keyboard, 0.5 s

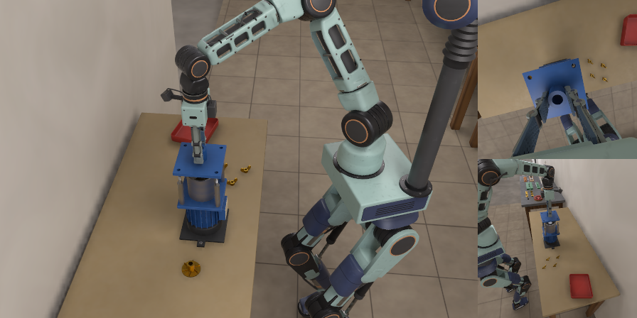R -109 895 1040, 1 100 1, 10 -1 100, 37. Base. Camera 1212, 0 66 75, 100 0 0

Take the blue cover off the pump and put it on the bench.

> d11 r22 s114 x17
